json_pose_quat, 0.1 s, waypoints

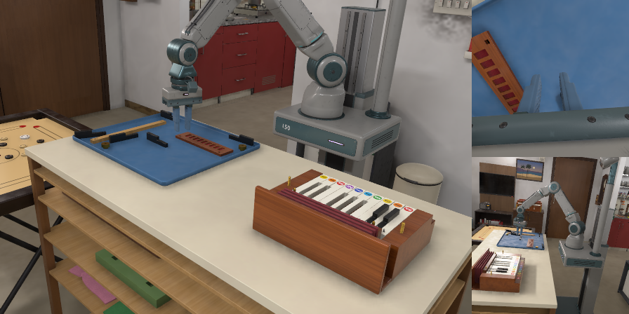R 540 -196 100, 0 0 -100, 95 -30 0, 24. Base. Camera 1388 765 551, -69 -60 -39, -67 74 4
{"arm": {"position": [0.540, -0.196, 0.100], "rotation": [0.003, 0.807, 0.591, 0.000], "gripper": 0.024}, "base": [0.000, 0.000, 0.000]}

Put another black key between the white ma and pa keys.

{"arm": {"position": [0.536, -0.257, 0.093], "rotation": [0.004, 0.769, 0.639, -0.002]}, "base": [0.000, 0.000, 0.001]}
